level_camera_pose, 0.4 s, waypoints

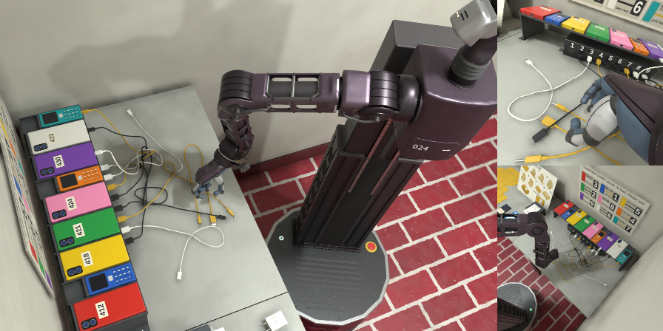R 58 1383 746, 11 91 -41, -96 0 -26, 16, tips 14 20 90, 14 59 91, 6 37 62, -8 34 55, -18 33 50. Base. Camera 1450, 11 84 53, 99 -12 0
R514846437511591459404500474016t500500500i500500500m500500500r500500500l500500500 B500500500

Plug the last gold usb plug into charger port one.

R516858437510591459403500476009t501505500i501494500m500499500l500500499
